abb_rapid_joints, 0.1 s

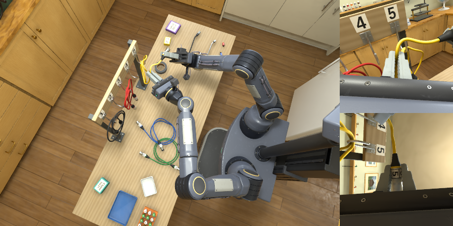R joints -22 42 -44 100 -29 -98 93, 618 -186 400, 65 45 61, -73 13 67, 17. L joints 5 50 60 90 38 -41 73, 646 -81 383, 90 -42 -8, -42 -85 -31, 5. Torso joints 477. Base. Camera 403 282 1222, 11 -26 -96, -93 -37 -1
T_ROB_R: MoveAbsJ [-21.6,41.9,-43.6,99.7,-29.3,-98.1,93.1], vmax, fine, tool0;
T_ROB_R: g_MoveTo 17.4;
T_ROB_L: MoveAbsJ [5.0,49.7,59.8,90.0,38.2,-41.4,73.0], vmax, fine, tool0;
T_ROB_L: g_MoveTo 5.1;
Set_torso [477.2];
Set_base [0.0,0.0,0.0];

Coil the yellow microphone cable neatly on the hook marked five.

T_ROB_R: MoveAbsJ [-19.9,42.7,-39.4,100.5,-25.4,-98.1,96.5], vmax, fine, tool0;
T_ROB_R: g_MoveTo 1.1;
T_ROB_L: MoveAbsJ [4.1,49.4,60.1,88.7,40.5,-41.7,72.9], vmax, fine, tool0;
T_ROB_L: g_MoveTo 0.1;
